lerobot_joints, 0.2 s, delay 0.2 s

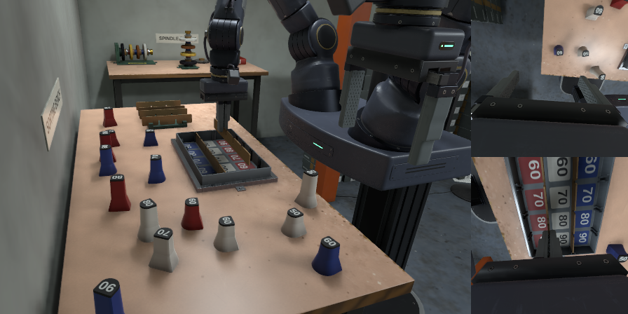R joints -6 36 15 122 -46 40 -31, 362 -102 68, 0 0 -100, 100 0 0, 1. L joints -1 2 -25 107 -20 65 -17, 341 400 229, 0 0 -100, 0 -100 0, 110. Torso joints 436. Base. Camera 644 700 364, -34 -85 -41, -93 35 5
{"right_j1.pos": -6.3, "right_j2.pos": 36.2, "right_j3.pos": 14.7, "right_j4.pos": 121.6, "right_j5.pos": -46.1, "right_j6.pos": 39.7, "right_j7.pos": -30.7, "right_grip.pos": 1, "left_j1.pos": -1.3, "left_j2.pos": 1.6, "left_j3.pos": -25.5, "left_j4.pos": 106.5, "left_j5.pos": -19.5, "left_j6.pos": 64.9, "left_j7.pos": -16.9, "left_grip.pos": 100, "t1.pos": 436.5, "forward.pos": 0.0, "left.pos": 0.0, "turn_left.pos": 0.0}

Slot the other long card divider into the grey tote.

{"right_j1.pos": -7.0, "right_j2.pos": 38.8, "right_j3.pos": 12.6, "right_j4.pos": 121.6, "right_j5.pos": -48.5, "right_j6.pos": 37.2, "right_j7.pos": -28.6, "right_grip.pos": 0, "left_j1.pos": -1.3, "left_j2.pos": 1.6, "left_j3.pos": -25.5, "left_j4.pos": 106.5, "left_j5.pos": -19.5, "left_j6.pos": 64.9, "left_j7.pos": -16.9, "left_grip.pos": 100, "t1.pos": 436.5, "forward.pos": 0.0, "left.pos": 0.0, "turn_left.pos": 0.0}
